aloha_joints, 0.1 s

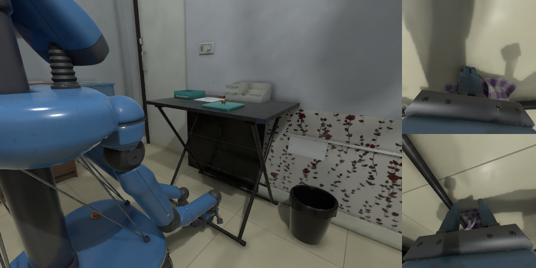R joints 1 16 68 15 -83 -85, 538 -169 78, 4 25 -97, -99 14 0, 42. L joints -29 29 38 0 -67 13, 500 -19 13, 0 0 -100, 27 96 0, 2. Torso joints 34. Base. Camera -178 -717 922, 73 60 -31, 63 -77 0
[-0.512, 0.499, 0.659, -0.004, -1.162, 0.235, 0.02, 0.022, 0.286, 1.190, 0.260, -1.449, -1.482, 0.45, 0.034, 0.000, 0.000, 0.000]

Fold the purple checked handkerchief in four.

[-0.506, 0.482, 0.704, -0.004, -1.190, 0.203, 0.04, 0.022, 0.285, 1.192, 0.260, -1.450, -1.482, 0.45, 0.034, 0.000, 0.000, 0.000]
